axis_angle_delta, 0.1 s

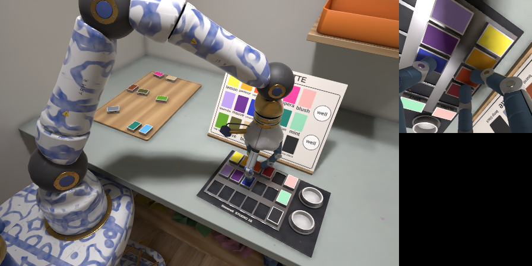R 314 -387 36, 8 -2 -100, 98 -19 8, 38, tips 0 -51 147, 13 8 147, -13 7 147. Base. Camera -199 -407 540, 72 26 -64, 37 -93 4

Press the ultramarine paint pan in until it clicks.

position: 0.1 0.0 -0.7; rotation: -0.08 -1.00 0.06 1.5; gripper: 4.1; thumb: 0.0 -0.4 0.2; index: 0.0 0.0 0.0; middle: 0.0 0.0 0.0
base: 0.0 0.0 0.0
